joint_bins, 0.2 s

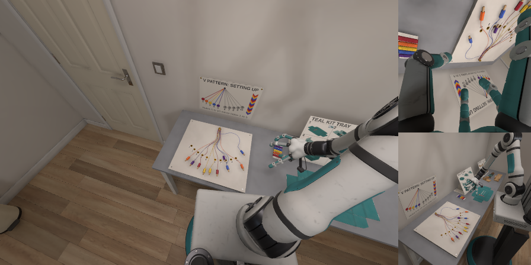R joints 48 23 126 55 51 -137, 445 -191 1021, 43 47 -77, 54 55 63, 72, tips 0 -51 147, 113 -36 129, 23 32 147, -24 33 147, -112 -36 129. Torso joints 767. Base. Camera 14 192 1704, 58 6 -81, 10 -100 0

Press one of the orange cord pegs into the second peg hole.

129 127 128 128 128 127 83 128 134 128 128 128 128 125 123 128 131 123 128 128 128 128 128 128 128 128
